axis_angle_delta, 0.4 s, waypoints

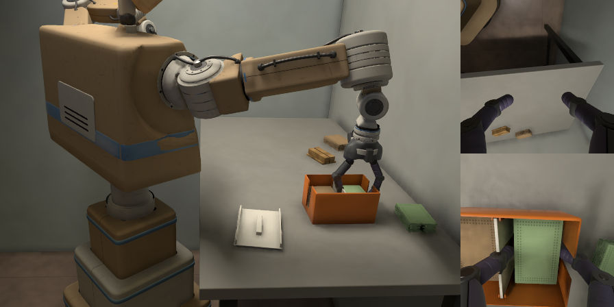R 407 -427 60, 0 0 -100, 79 -61 -1, 60, tips 0 -39 146, 0 37 147. L 374 310 176, 42 -17 -89, 60 79 13, 66, tips 0 42 146, 0 -41 147. Base. Camera -455 -868 533, 63 67 -38, 74 -68 3

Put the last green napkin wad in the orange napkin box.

right position: 0.1 -0.1 4.6; gripper: 6.7; thumb: 0.0 -0.3 0.0; index: 0.0 0.4 0.0
left position: 0.0 0.0 0.0; rotation: -0.99 0.13 -0.01 0.1; thumb: 0.0 0.0 0.0; index: 0.0 0.0 0.0
base: 0.0 0.0 0.0
